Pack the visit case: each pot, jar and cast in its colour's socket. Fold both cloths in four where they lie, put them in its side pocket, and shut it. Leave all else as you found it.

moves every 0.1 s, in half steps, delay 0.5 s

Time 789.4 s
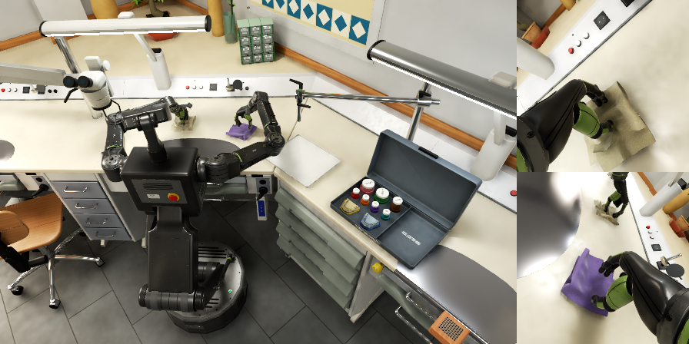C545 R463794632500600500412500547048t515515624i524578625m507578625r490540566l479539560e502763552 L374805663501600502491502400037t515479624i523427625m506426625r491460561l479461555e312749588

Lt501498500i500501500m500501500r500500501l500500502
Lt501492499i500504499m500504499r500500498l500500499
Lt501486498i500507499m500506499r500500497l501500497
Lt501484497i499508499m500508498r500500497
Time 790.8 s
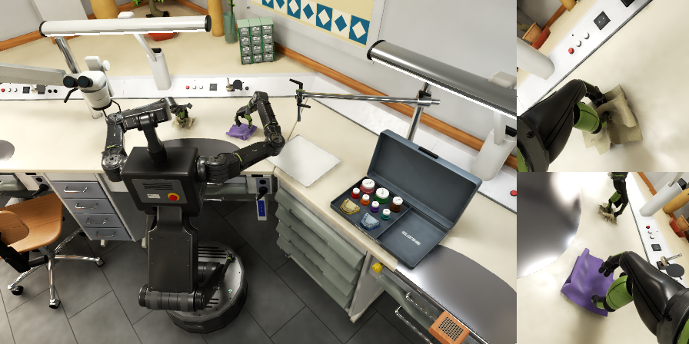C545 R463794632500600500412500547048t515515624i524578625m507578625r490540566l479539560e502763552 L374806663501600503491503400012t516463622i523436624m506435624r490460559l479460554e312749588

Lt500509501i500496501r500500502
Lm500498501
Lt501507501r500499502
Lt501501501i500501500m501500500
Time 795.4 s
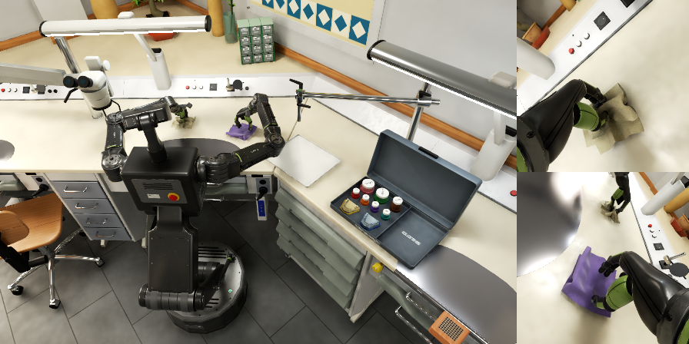C545 R462800632500600500412500547048t515515624i524578625m507578625r490540566l479539560e502765552 L374805663500600502491502400002t514458622i524441625m506442625r490457556l478458551e312748588

R499508499 L499482499
R499506499 L499484499i499509497
R497506497m500501500 L499488499t503486495
hold
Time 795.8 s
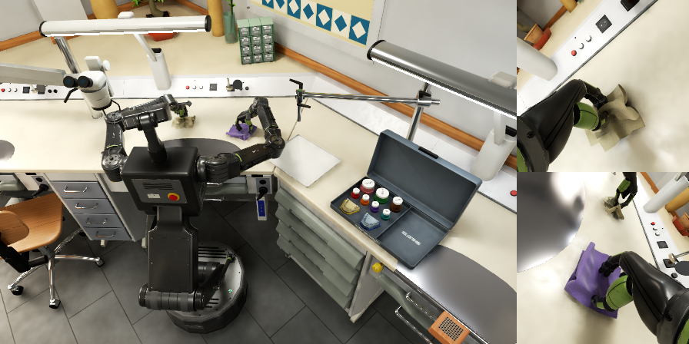C545 R463803632500600500412500547048t515515624i524578625m507578625r490540566l479539560e502767551 L374801663500600502491502400002t514458622i524441624m506442624r490457556l478458551e312747588

L499498499m499508496
Lt503485494i498509497m499509496
hold
hold
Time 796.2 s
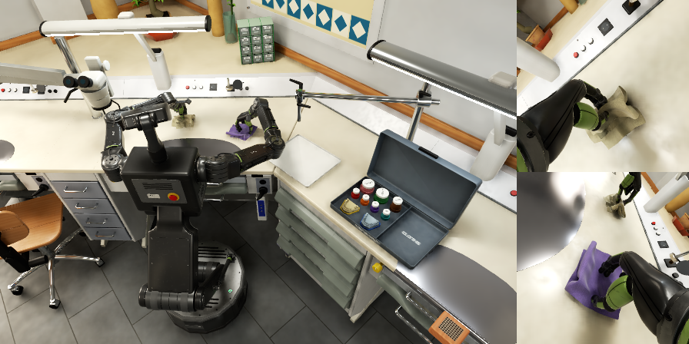C545 R462805632499600501412499547048t515515624i524578625m507578625r490540566l479539560e502767551 L374798663500600502491502400002t514459623i524442625m507442625r490457556l478458551e312746587

Rt500501500m499502501
L496500499
hold
Ri500501500m500502501
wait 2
Rm500503501
R500506497500500500500t500501500m500501501
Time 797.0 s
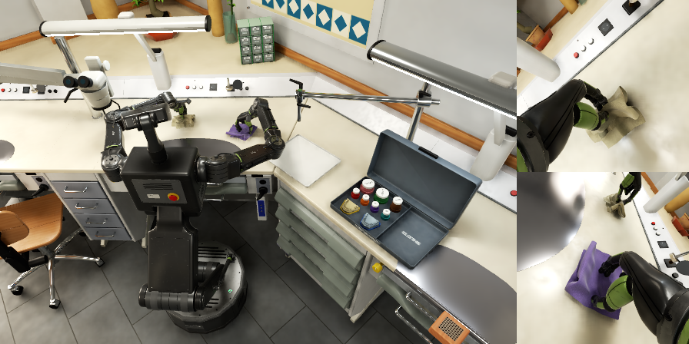C545 R462805632499600501412499547048t515515624i524578625m506578625r490540566l479539560e502767551 L374799663500600502491502400002t514459623i523442625m506443625r490457556l478458551e312746587

Rt500506500i500498500m500498500r500500499l500500499
Rt501511499i500495500m500495499r500500497l500500497
R499506499t501514498i500493499m500494498l501500497
Rt501509499m500495500r500500497
Ri500496500r500500497l501501497
Rt500500501m500498501
Rt500499500m500499500l500500499
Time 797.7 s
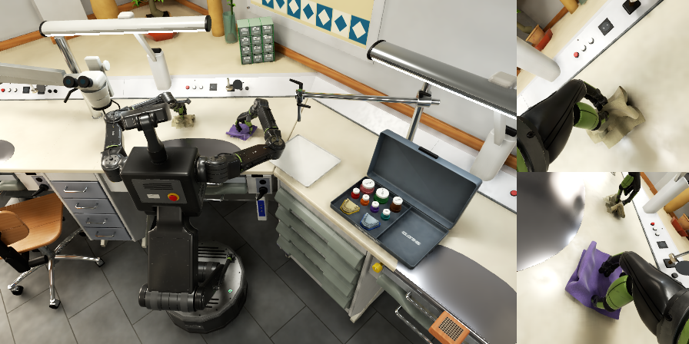C545 R462805632499600501412498547045t515517624i523577625m506577625r490540566l479539559e502767551 L374799663500600502491502400002t514459623i523442625m506443625r490457556l478458551e312746587

Rt499496500i500500501m500501500r500500502l501500501
Rt499495501m500501501r500501503l500499504
Rr500501504
Rt500501500i500498499r500500503
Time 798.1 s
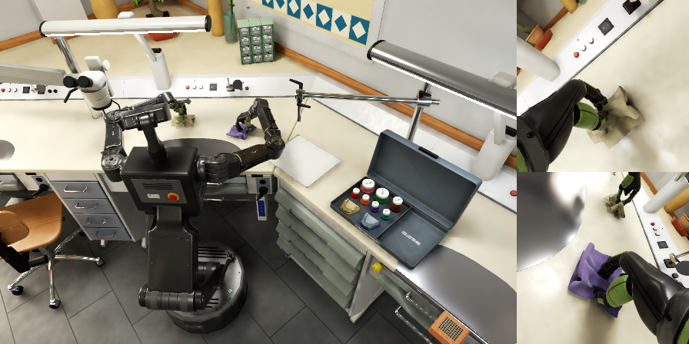C545 R462805632499600501412498547029t516527623i523572625m506571624r490540562l479540556e502767551 L374799663500600502491502400002t514459623i523442625m506443625r490457556l478458551e312746587

Rt501510498i500494499m500496499r500499500l500500499
Rt502518496i499490498m500492498r500500497l501500497
Rt502525492i499487497m500488496
Rt501518494r500500497l501501497
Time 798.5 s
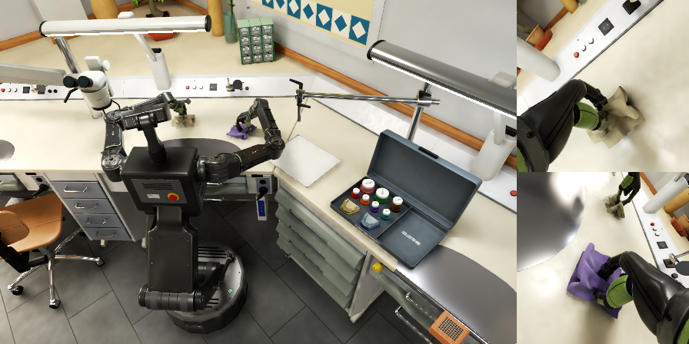C545 R462805632498600501412498547033t515523624i523572626m506571625r490541564l479539558e502767551 L374799663500600502491502400002t514459623i523442625m506443625r490457556l478458551e312746587

Rt500505499i500495500m500496500r500500497
Rt499498502i500499501m500500502l500500498
Rt499496502r500500497l500500498
Rt499496502l500500498
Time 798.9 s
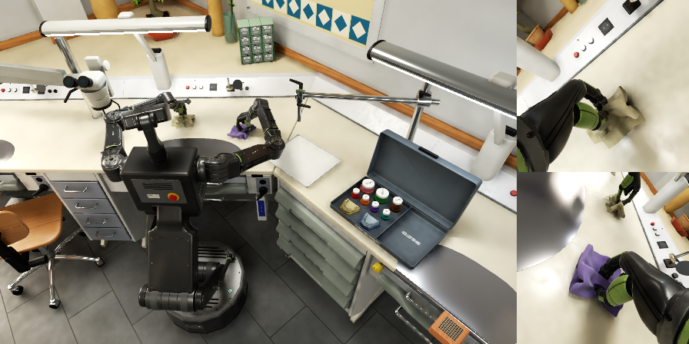C545 R462805632499600501412498547009t517540620i523563624m506564623r490540563l479539556e502768551 L374799663500600502491502400002t514459623i523442625m506443625r490457556l478458551e312746587

Rt499496502r500501498l500501499
Rt499496502i500501501m500501501
Rm500502501r500501501l500500501
Rt500497501i501501501r500500503l500500502
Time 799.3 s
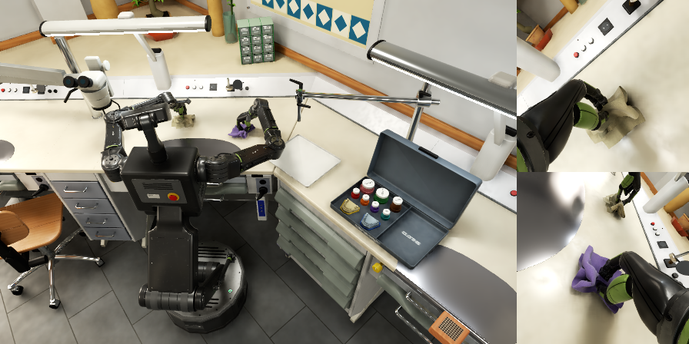C545 R462805632499600501412498547006t516539622i523560624m506561623r490540559l479540553e502767551 L374799663500600502491502400002t514459623i523442625m506443625r490457556l478458551e312746587

Rm500501501r500500503l500499503
Rt500497501l500500502
Rt500496501i500502501m500502501r500500502l501499502
Rt500494501i500504501m500503501l501499503
Rt500494501r500500502
Rt500494501i501505501m500503501r500500502l500500502
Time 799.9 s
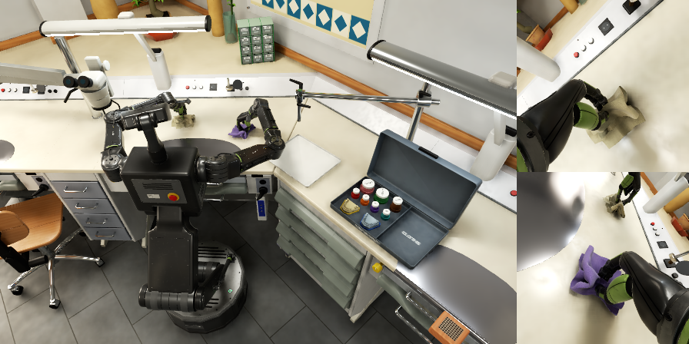C545 R462805632499600501412498547010t516536623i523560625m506562624r490541561l478540555e502767551 L374799663500600502491502400002t514459623i523442625m506443625r490457556l478458551e312746587

Rt500495501m500503501l500500502
Rt500502500i500499500m500499500r500499502
Rt501510498i500495499m500496499r500499500l500500499
Rt501517495i499492498m500493498r500500497l501500497
Rt501517494i499492497m500492497
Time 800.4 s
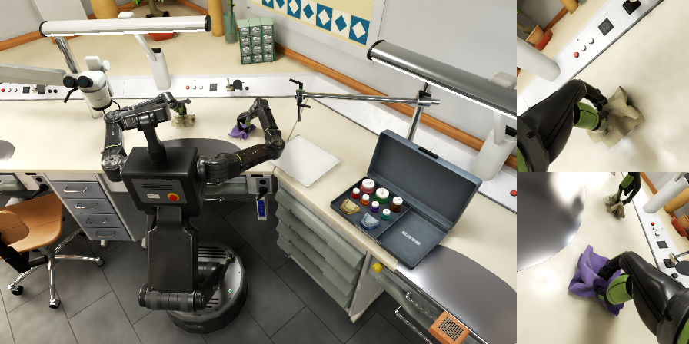C545 R462805632499600501412498547018t515531624i524563625m506564625r490541564l479539559e502767551 L374799663500600502491502400002t514459623i523442625m506443625r490457556l478458551e312746587

Rt502520491i498490496m499491496r500500497l501501497
Rt502519491i498490496m499491496r499500497
Rl500500498
Ri499489497r500500497l500500498
Rt502519491i499489496m500491496r500501497l500500498
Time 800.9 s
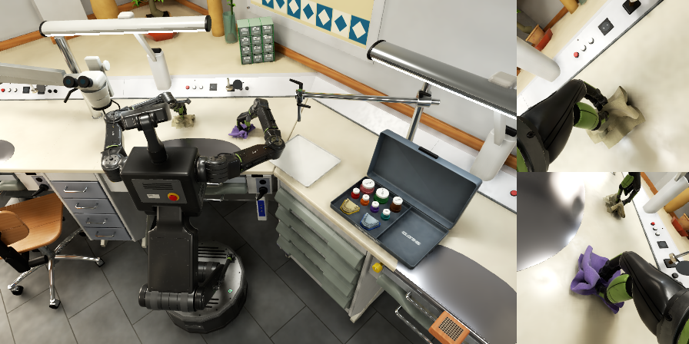C545 R462805632499600501412498547003t516541622i523558624m506559624r491540562l479539557e502767551 L374799663500600502491502400002t514459623i523442625m506443625r490457556l478458551e312746587

R500502497l500501498
Rt502520491i498488496m500490496
R500500497r500501499l500501499
Rl500501499
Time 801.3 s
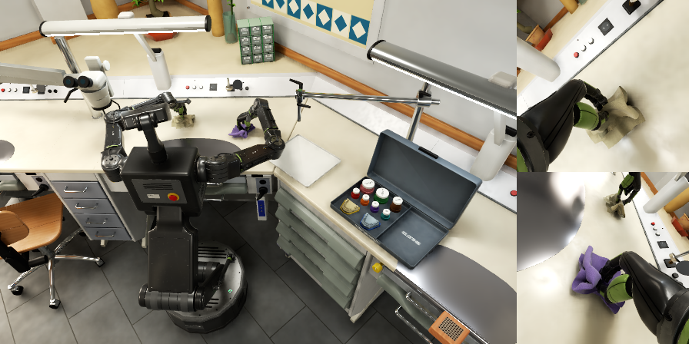C545 R462805632499600501412498547001t516542622i523558624m505558623r490540559l479539554e502767551 L374799663500600502491502400002t514459623i523442625m506443625r490457556l478458551e312746587

R500500497t502521491m499490496r500501499
Ri498488495r499501499l500501499
R500498497i498487495m500489495
Rt502522490
Rr500501500
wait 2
R497492497 L500490497
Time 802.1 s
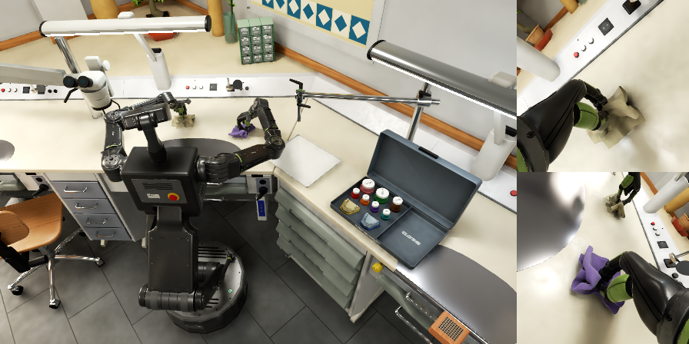C545 R462805632499600501412499547001t516541622i523557625m505557624r490542556l478542551e502767551 L374799663500600502491502400002t514459623i523442625m506443625r490457556l478458551e312746587

R499486499 L500482497
R499482499 L500480497
R497482497 L497482497
R497476497500502500500 L497480497
R499470499500504500500 L497480497
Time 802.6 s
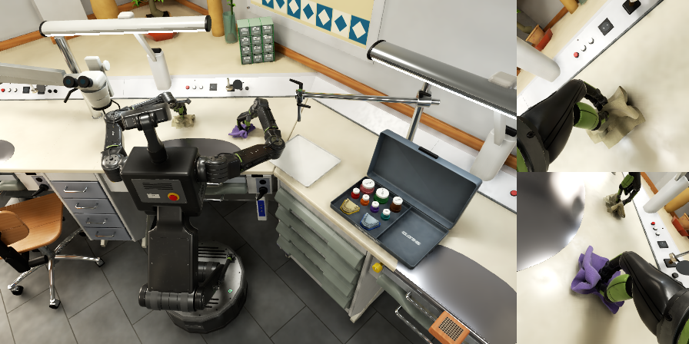C545 R462804632499600501412499547001t516542623i523558625m507557624r490543556l478542551e502767551 L374798663500600502491502400002t514459623i523442625m506443625r490457556l478458551e312746587

R499468499500506500500 L498480496
R497470497500506500500 L498480496
R497470497500504500500 L500480497
R497468497500504500500 L499482499
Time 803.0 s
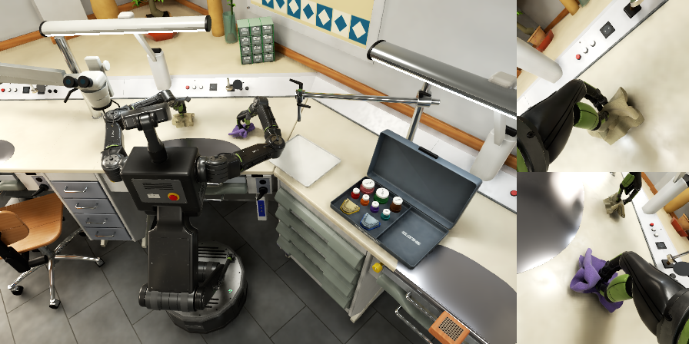C545 R462801632499600501412499547001t516542623i523558625m507557624r490543556l478542551e502766551 L374794663500600502491502400001t514459623i523442625m506443625r490457556l478458551e311744587

R499468499500504500500 L497482497
R499470499500504500500 L497480497
R497470497500504500500 L497480497
R496470499500506500500 L500482497e506486500
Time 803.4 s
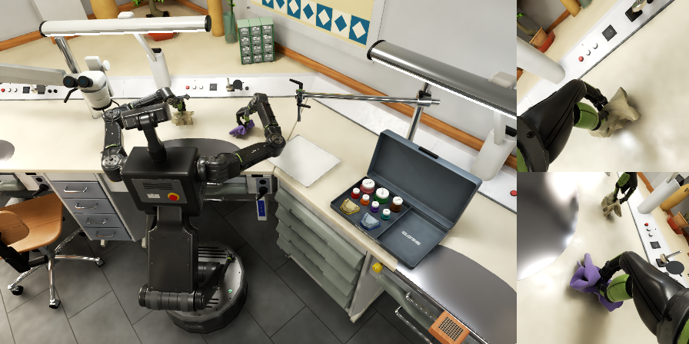C545 R462795632499600501414499550001t516542623i523558625m507557624r490543556l478542551e503763551 L374790663500600502491502400001t514459623i523442625m506443625r490457556l478458551e311742587

R499480499i498486495 L500488497
hold
hold
Rt502523490m498488495
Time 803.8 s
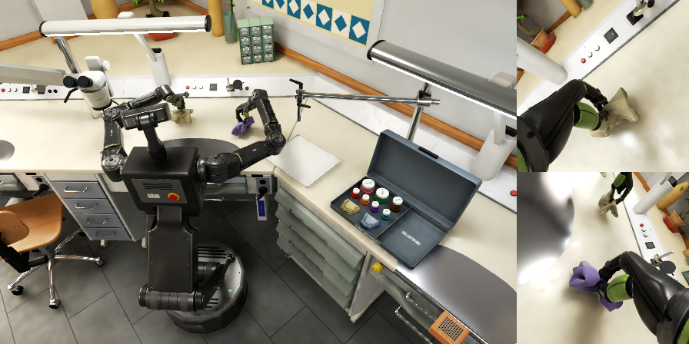C545 R462788632499600501415499553001t516542623i523558625m507557624r490543556l478542551e503761552 L373787663500600502491502400001t514459623i523442625m506443625r490457556l478458551e311741587

R497498497
Rt502524489
Rm500488494
hold
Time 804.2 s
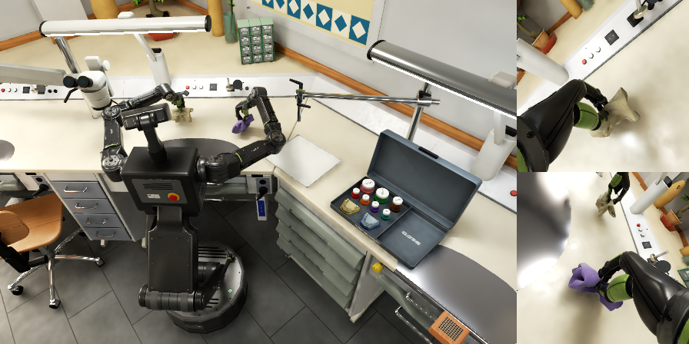C545 R462786632499600501416499555001t516541623i524557625m507557624r490543556l478542551e503760552 L374786662500600502491502400001t514459623i523442625m506443625r490457556l478458551e312739587

hold
hold
Ri497486495
hold
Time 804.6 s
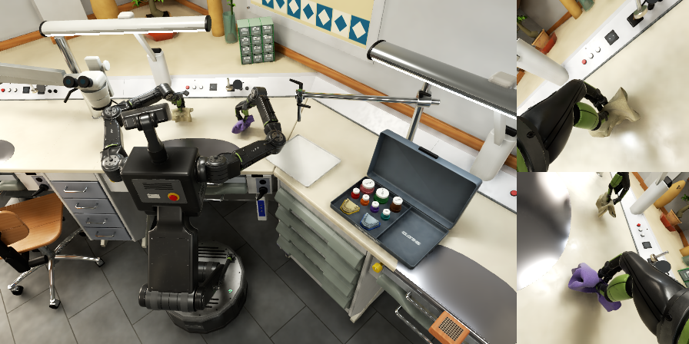C545 R462786632499600501416499555001t516541623i524557625m506557625r490543556l478542551e503760552 L374786662500600502491502400001t514459623i523442625m506443625r490457556l478458551e312739587

Ri496486494m499487494
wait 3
Ri498485494
hold
hold
Rt502525488
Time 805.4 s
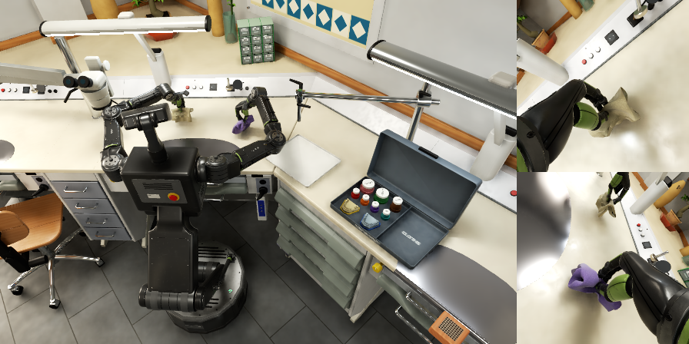C545 R462786632499600501416499555001t516541623i523557626m507557625r490543556l478542551e503760552 L374786662500600502491502400001t514459623i523442625m506443625r490457556l478458551e312739587

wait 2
R494490495501504499500e503494497 L497492492
R490484493503510500500e507488495 L495486485
R482474490501518501500 L492476476
R478468486500522503500 L491472468
R476462484501524501500 L491468465503500500500
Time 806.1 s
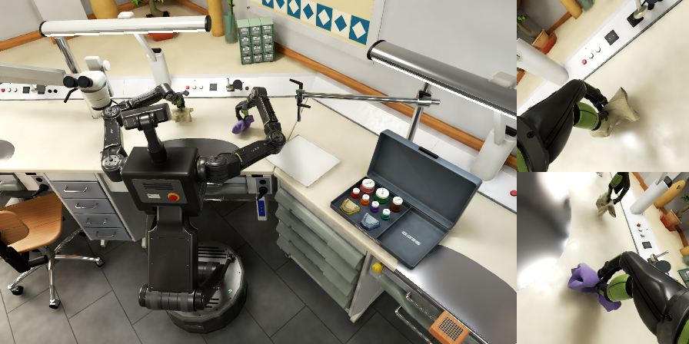C545 R462786632499600501416499555001t517541623i525556625m507557625r490543556l478542551e503760552 L374786662500600502491502400001t514459623i523442625m506443625r490457556l478458551e312739587

R475462486503526503500 L491468468
R475468486503526503500 L491470468
R478474486501524501500 L492472466500500500500
R479480484500524500500 L491476459
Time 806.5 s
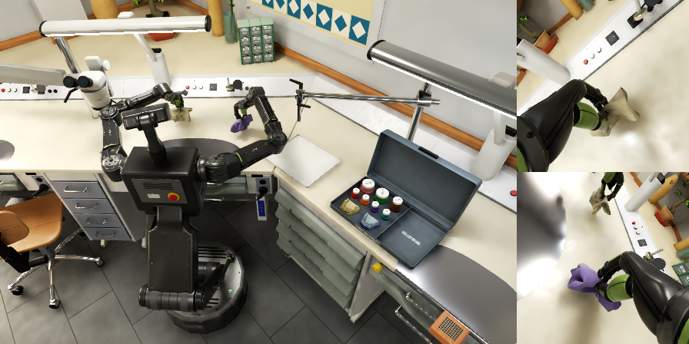C545 R459782630498600501423498564001t517541623i525556625m507557625r490543556l478542551e505758549 L373782658500600502491502400001t514459623i523442625m506443625r490457556l478458551e308737585

R479486481501526501500 L489480452501500499500
R478488480501526501500 L487484448
R478488480500524500500 L488484447
R478490483500524500500 L490486445501500501500e475486483
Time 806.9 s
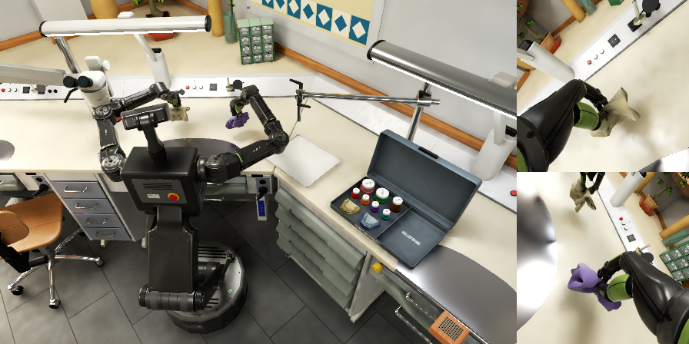C545 R454775628498600504437496577001t516541623i525556625m507557625r490543556l478542551e507756547 L371776651500600504491504400001t514459623i523442625m506443625r490457556l478458551e303734583

R478490483501526501500 L490488445e475486483
R479490481503526500500 L490488445e475490483
R479490481501524499500 L490486445501500499500e478492483
R479490481500524500500 L490486445
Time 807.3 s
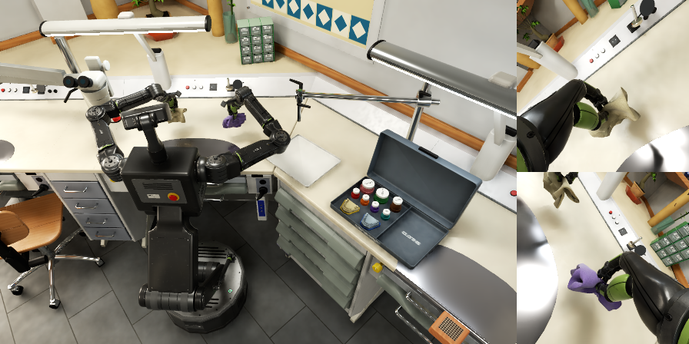C545 R450773624498600504452495588001t516541623i525556625m507557625r490543556l478542551e508754546 L369772641501600505491505401001t514459623i523442625m506443625r490457556l478458551e297733579

R479488481501526501500 L488486447
R478490483501526501500 L491490459500500500500
R478492483500524500500 L496492475
R479490481500524500500 L499496489
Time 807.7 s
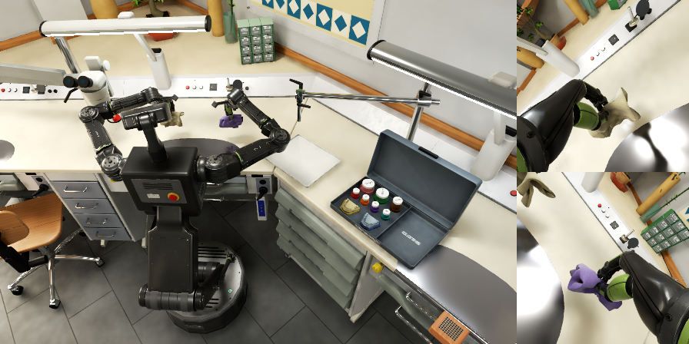C545 R446772620499600506470494595001t516541623i525556625m507557625r490543556l478542551e507753547 L367770629501600507491507401001t514459623i523442625m506443625r490457556l478458551e291730575

R481490483500524500500 L500498494
R485492487500518500500
R490494491500512500500e491488510
hold
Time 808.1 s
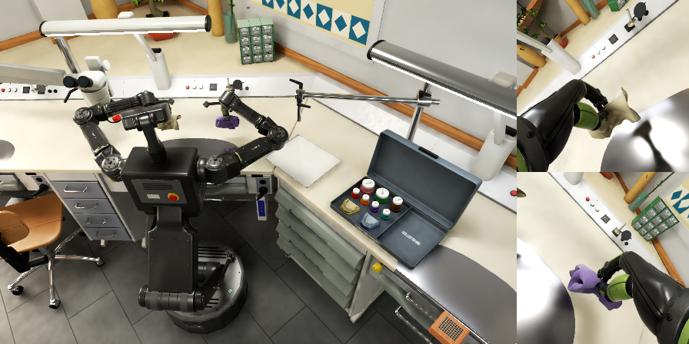C545 R442770617500600507489493599001t515541623i525556625m507557625r490543556l478542551e505751550 L365768621501600508492508401001t514459623i523442625m506443625r490457556l478458551e288729573

R498498496
hold
hold
hold
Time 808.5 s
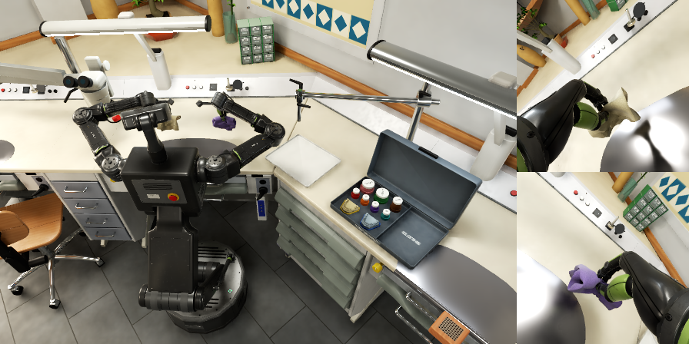C545 R438769614500600507503493600000t515541623i525556625m507557625r490543556l478542551e502749553 L365768621501600507492507401001t514459623i523442625m506443625r490457556l478458551e288729573

hold
hold
L501496499
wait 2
L500498497
hold
B497500500
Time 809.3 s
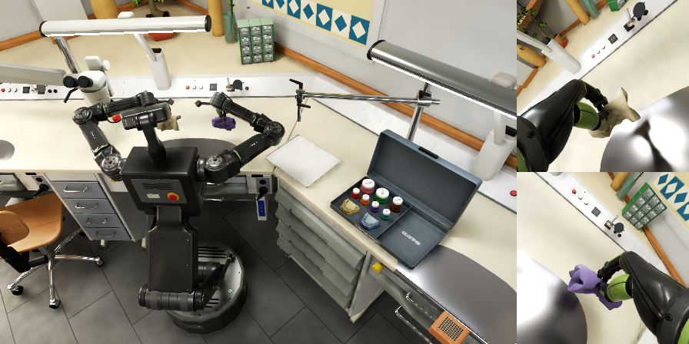C545 R438769614500600507503493600000t515541623i525556625m507557625r490543556l478542551e502749553 L365768621501600507492507401001t514459623i523442625m506443625r490457556l478458551e288729573

B488498500
B476496500
B464494501
B453493501
L500494492501500501500 B444491500
L500498497 B439491500
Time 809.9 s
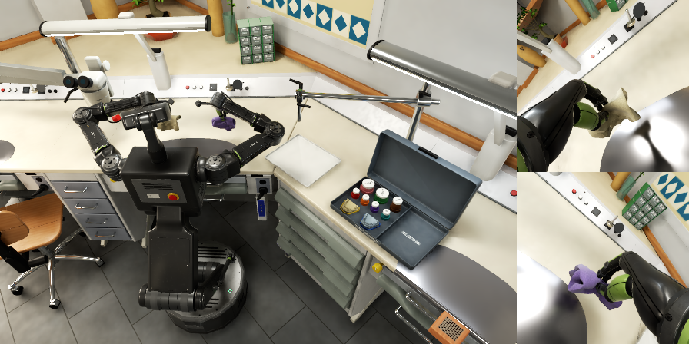C545 R438769614500600507503493600000t515541623i525556625m507557625r490543556l478542551e502749551 L365768620501600507492507401001t514459623i523442625m506443625r490457556l478458551e288729571

B437490501
B438490501
B441491500
B447492500
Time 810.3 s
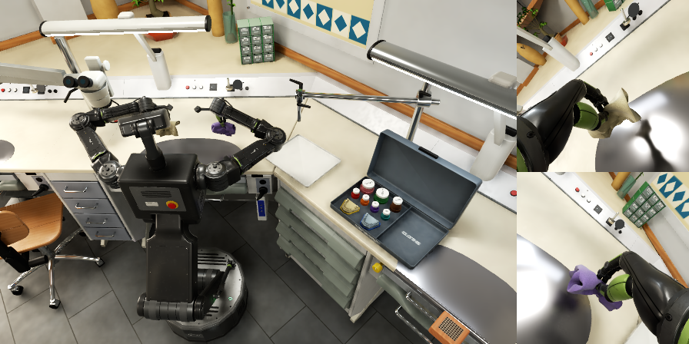C545 R439769596500600507503493600000t515541623i525556625m507557625r490543556l478542551e504749532 L366768602501600507492507401001t514459623i523442625m506443625r490457556l478458551e289728551

B455493500
B466495501
B477497500
B490498500
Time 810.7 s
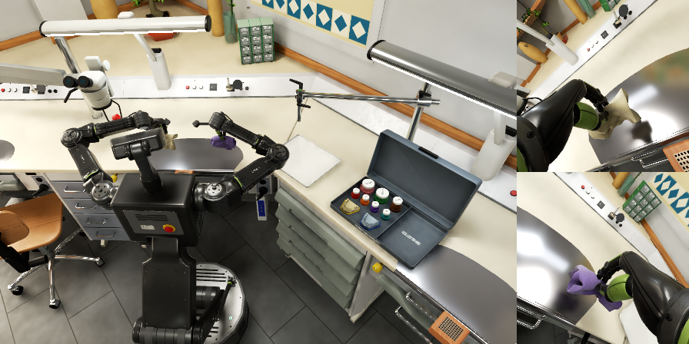C545 R441768569500600507503493600000t515541623i525556625m507557625r490543556l478542551e505749506 L368768575500600507492507401001t514459623i523442625m506443625r490457556l478458551e291729524

hold
hold
hold
hold
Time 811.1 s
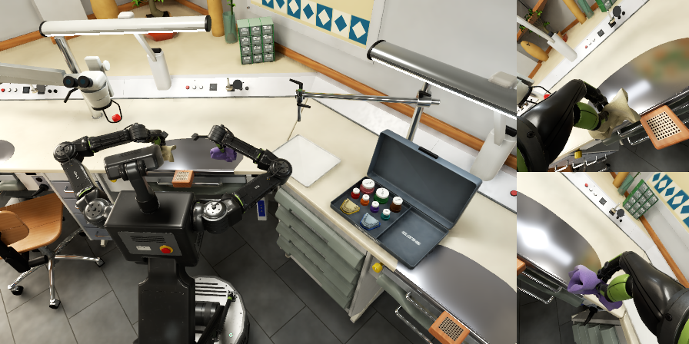C545 R442768550500600507503493600000t515541623i525556625m507557625r490543556l478542551e506749490 L369767556500600508492508401001t514459623i523442625m506443625r490457556l478458551e292729509

hold
hold
hold
hold
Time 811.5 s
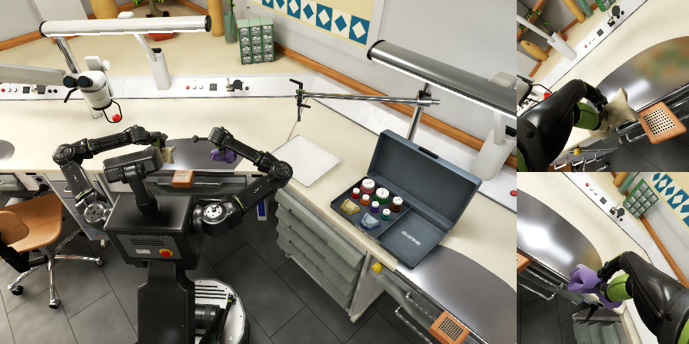C545 R442769551500600507503493600000t515541623i525556625m507557625r490543556l478542551e506749490 L369768557500600507492507401001t514459623i523442625m506443625r490457556l478458551e292729508

hold
hold
hold
B500497497
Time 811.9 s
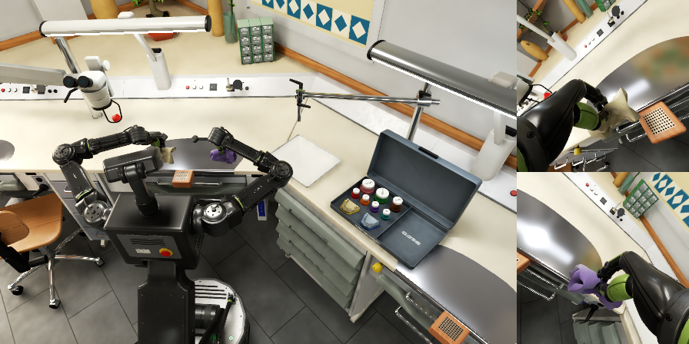C545 R442768550500600507503493600000t515541623i525556625m507557625r490543556l478542551e506749490 L369768556501600507492507401001t514459623i523442625m506443625r490457556l478458551e292729508

B501491491
B502483484
B502476478
B502469472
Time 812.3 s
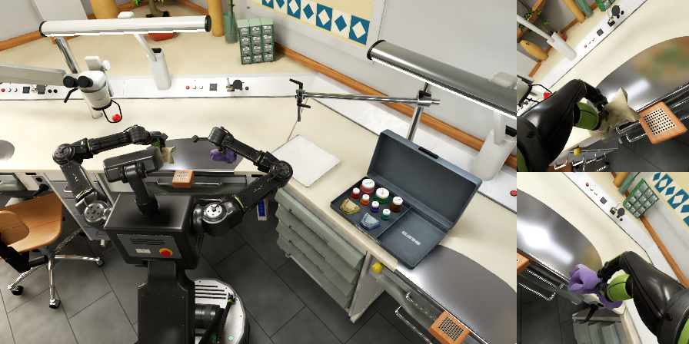C545 R442769550500600507503493600000t515541623i525556625m507557625r490543556l478542551e506749490 L369768556500600507492507401001t514459623i523442625m506443625r490457556l478458551e292729508

B503463465
B503457459
B503452454
B503447450
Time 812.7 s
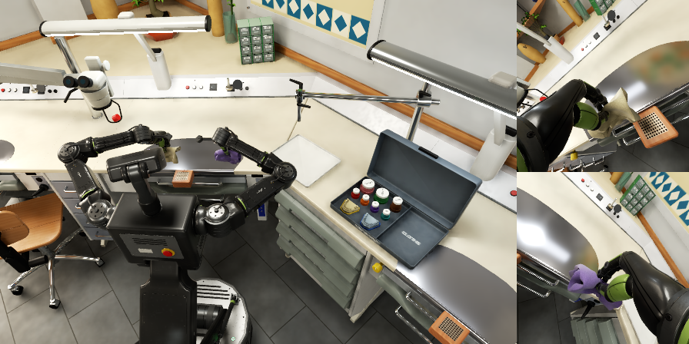C545 R453769548501600507507493600000t515541623i525556625m507557625r490543556l478542551e515749484 L380768557501600507488507401001t514459623i523442625m506443625r490457556l478458551e302729512

B504443446
B504439443
B503436440
B503434437
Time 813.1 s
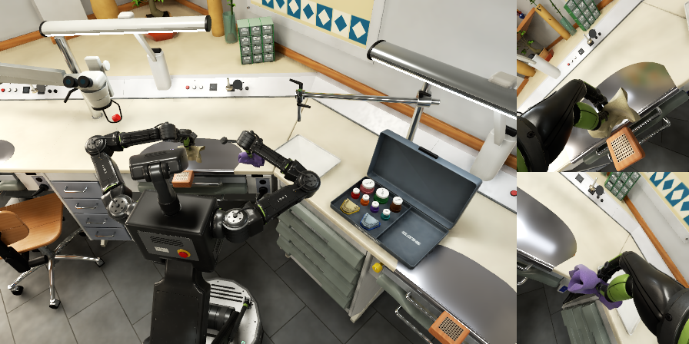C545 R485769539502600507519493598000t515541623i525555625m507557625r490543556l478542551e539749469 L413768557502600507476507403001t514459623i523442625m506443625r490457556l478458551e330729522

B503433436
B503432435
B503432436
B503433437
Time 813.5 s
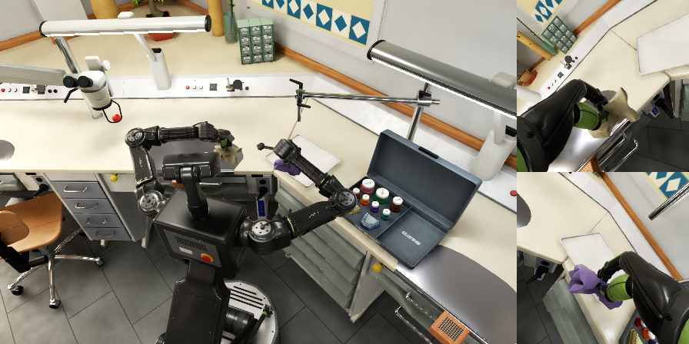C545 R528769520503600506535493593000t515541623i525555625m507557625r490543556l478542551e569749442 L460768550503600506460507409001t514459623i523442625m506443625r490457556l478458551e372729529

B503435438
B504437440
B504440444
B503444448
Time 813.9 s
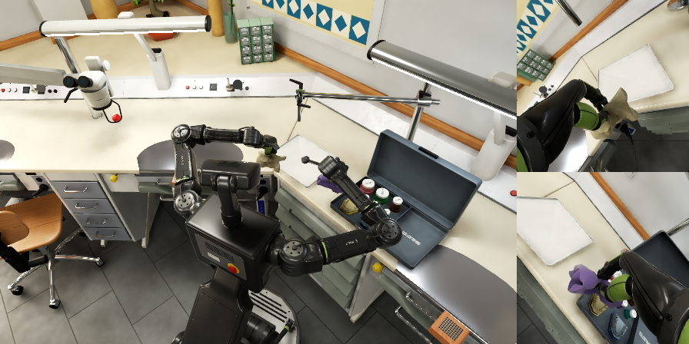C545 R571769490504600506552493585000t514541623i525555625m507557625r490543556l478542551e596749405 L511768532504600506443507418001t515459623i523442625m506443625r490457556l478458551e420729529

B503449451
B503454456
B503460462
Rm498486493 B503466468
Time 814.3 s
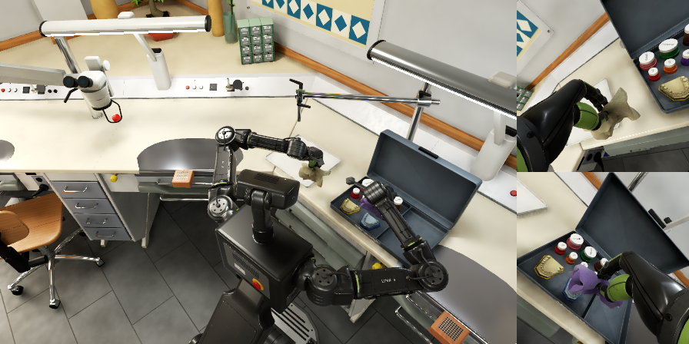C545 R606769454505600505567493574000t514541623i525555625m507557625r490543556l478542551e616749367 L555768506505600505429507430001t515459623i523442625m506443625r490457556l478458551e465729520

B502472474
B502479480
B501486487
B501493493
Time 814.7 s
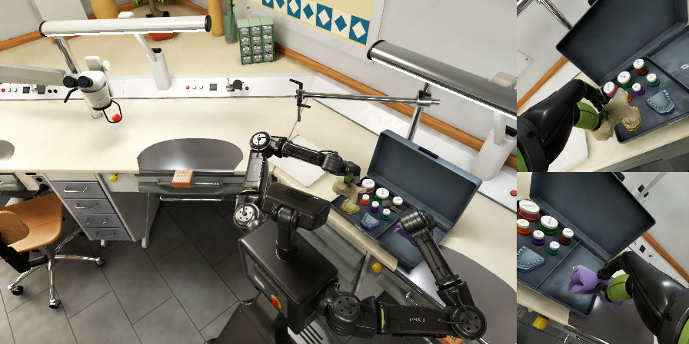C545 R628769424505600505576493565000t514541623i525555625m507557625r490543556l478542551e625749336 L584768483506600505420507440001t515459623i523442625m506443625r490457556l478458551e496729509

hold
hold
hold
hold
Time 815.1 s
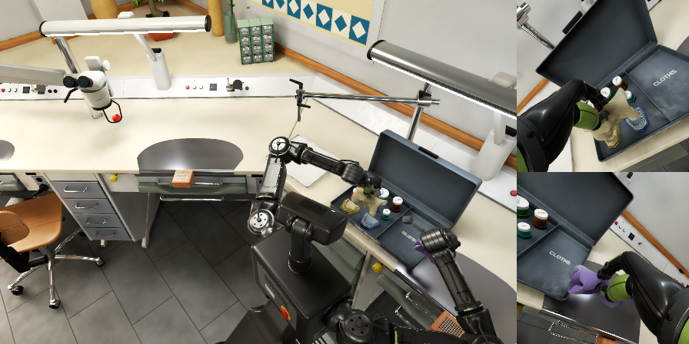C545 R637769409506600504580493560000t514541623i525555625m507557626r490543556l478542551e628749322 L596768470506600504417507445001t515459623i523442625m506443625r490457556l478458551e510729502

hold
hold
hold
hold
